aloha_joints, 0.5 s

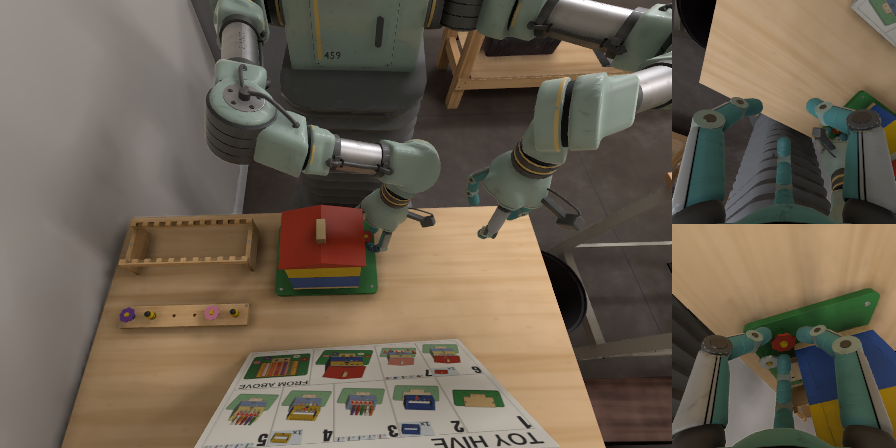R joints 95 -6 -110 94 -123 104 -73, 417 51 40, 10 -28 -96, 75 -61 25, 34, tips 0 -25 146, 22 12 147, -22 12 147. L joints 103 53 -91 115 -119 117 0, 436 262 189, 0 0 -100, 92 -40 0, 57, tips 0 37 147, 31 -18 146, -32 -18 147. Torso joints 320. Base. Camera 734 23 705, -46 -6 -89, -7 100 -3
[1.797, 0.924, -1.592, 2.010, -2.070, 2.042, -0.005, 0.40, 0.000, 0.037, 0.147, 0.031, -0.018, 0.146, -0.032, -0.018, 0.147, 1.653, -0.112, -1.916, 1.642, -2.141, 1.820, -1.275, 0.24, 0.000, -0.025, 0.146, 0.022, 0.012, 0.147, -0.022, 0.012, 0.147, 0.320, 0.000, 0.000, 0.000]

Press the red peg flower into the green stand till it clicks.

[1.797, 0.924, -1.592, 2.010, -2.070, 2.042, -0.005, 0.40, 0.000, 0.037, 0.147, 0.032, -0.018, 0.146, -0.032, -0.018, 0.147, 1.649, -0.113, -1.920, 1.641, -2.144, 1.817, -1.271, 0.17, 0.000, -0.020, 0.146, 0.017, 0.009, 0.147, -0.017, 0.009, 0.147, 0.320, 0.000, 0.000, 0.000]
